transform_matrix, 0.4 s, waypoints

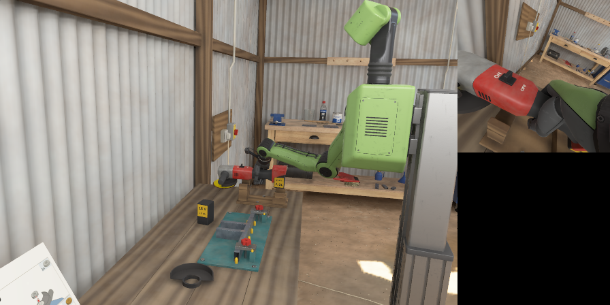R 549 -492 899, 20 6 -98, 15 -99 -3, 3, tips 14 37 122, 21 60 123, 5 50 123, -12 58 120. Base. Camera 70 1144 1405, 35 -91 -21, -93 -36 2
matrix: 0.968 0.153 0.199 0.549 0.145 -0.988 0.056 -0.492 0.205 -0.026 -0.978 0.899; gripper: 0.003; thumb: 0.014 0.037 0.122; index: 0.021 0.060 0.123; middle: 0.005 0.050 0.123; ring: -0.012 0.058 0.120
base: 0.000 0.000 0.000

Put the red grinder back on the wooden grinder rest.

matrix: 0.968 0.145 0.205 0.550 0.135 -0.989 0.064 -0.489 0.212 -0.034 -0.977 0.898; gripper: 0.000; thumb: 0.017 0.058 0.114; index: 0.020 0.050 0.120; middle: 0.005 0.047 0.122; ring: -0.012 0.057 0.120
